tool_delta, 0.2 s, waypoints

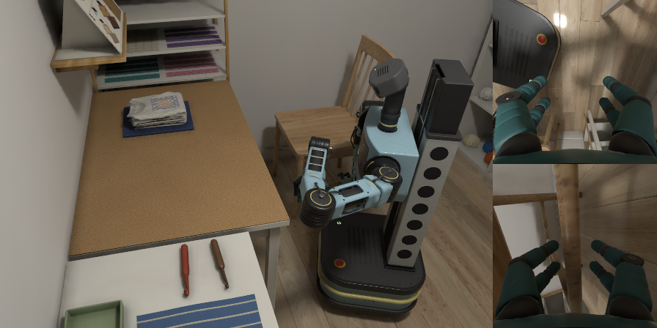R 530 1453 1769, -11 39 92, 5 92 -38, 45, tips 19 -30 131, 19 31 131, -19 31 131, -19 -31 131. L 241 1037 1182, -6 100 0, -97 -6 -25, 79, tips 19 48 131, 19 -48 131, -19 -47 131, -19 47 131. Base. Camera 1640, 0 60 80, 100 0 0

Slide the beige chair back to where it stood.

R500500500500500500491t500505500i500495500m500495500r500505500 L500500500500500500501t500500500i500500500m500500500r500500500
